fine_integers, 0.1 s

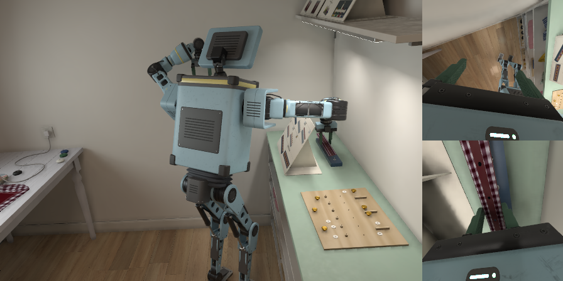R 490 -412 871, 0 0 -100, 49 -87 0, 38. L 379 337 1249, 0 1 -100, 0 -100 -1, 110. Base. Camera -1319 -932 1670, 75 55 -37, 56 -82 -10
49044,-41209,87123,-30371,-7940,49,3844,37926,33694,124877,-31364,7,-60,11000,0,0,0

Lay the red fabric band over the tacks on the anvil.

49302,-41370,86881,-30354,-8009,51,3579,37944,33759,124853,-31368,6,-57,11000,16,28,7
